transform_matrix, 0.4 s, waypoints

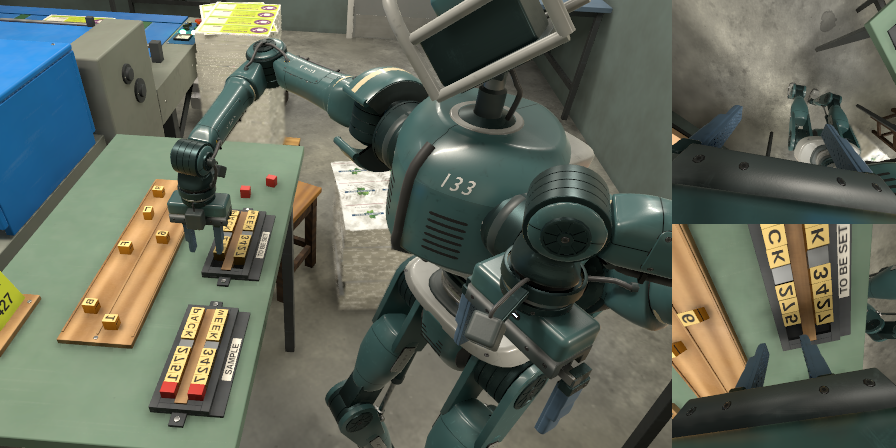R 358 -354 942, 0 0 -100, -83 55 0, 44. L 222 273 1193, 0 0 -100, 0 -100 0, 110. Base. Camera 549 459 1639, -41 -67 -62, -87 50 4
right matrix: -0.554 -0.832 0.000 0.358 -0.832 0.554 0.005 -0.354 -0.004 0.002 -1.000 0.942; gripper: 0.044
left matrix: 1.000 0.001 0.003 0.222 0.001 -1.000 0.000 0.273 0.003 0.000 -1.000 1.193; gripper: 0.110
base: 0.000 0.000 0.000

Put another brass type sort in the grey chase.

right matrix: -0.542 -0.840 0.000 0.451 -0.840 0.542 -0.004 -0.318 0.003 -0.003 -1.000 0.945
left matrix: 1.000 0.001 0.001 0.223 0.001 -1.000 -0.001 0.273 0.001 0.001 -1.000 1.192
